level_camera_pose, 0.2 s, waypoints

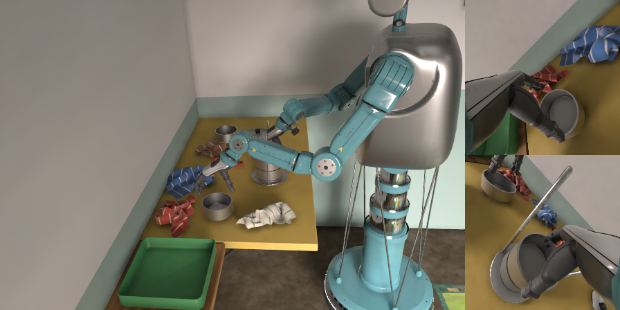R 85 776 1361, 0 100 -1, -99 0 11, 96, tips 15 -13 121, 21 108 121, 4 106 125. L -121 768 1137, 0 100 0, 100 0 -4, 96, tips 15 12 123, 21 -106 124, 4 -106 125. Base. Camera 865, -4 48 87, 100 8 0
R521694590500600499401500511096t500500500i500500500m500500500 L470692534500600500600500496096t500500500i500500500m500500500 B500500500

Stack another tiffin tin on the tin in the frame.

R521695590500600499401500511090t499516503i499489503m501486501
